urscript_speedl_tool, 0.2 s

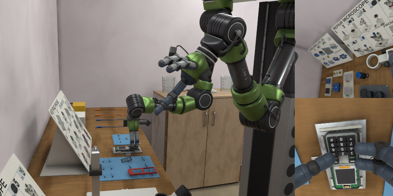R -55 529 1368, 1 100 4, 18 4 -98, 24, tips 0 -19 130, 12 22 131, -12 21 131. L 40 125 687, -69 37 -62, -8 81 58, 126, tips 0 75 145, 12 -74 147, -12 -74 147. Base. Camera 557, 1 21 98, 100 -3 0

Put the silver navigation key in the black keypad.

speedl(in_tool([-0.002, -0.009, -0.039, -0.05, -0.28, 0.65]), a=5) # right
rq_move(222) # right
set_thumb([0.000, 0.012, 0.000]) # right
set_index([0.000, -0.018, 0.000]) # right
set_middle([0.000, -0.019, 0.000]) # right
speedl(in_tool([0.000, 0.000, 0.000, 0.00, 0.00, 0.00]), a=5) # left
rq_move(0) # left
set_thumb([0.000, 0.000, 0.000]) # left
set_index([0.000, 0.000, 0.000]) # left
set_middle([0.000, 0.000, 0.000]) # left
set_base([0.000, 0.000, 0.00])
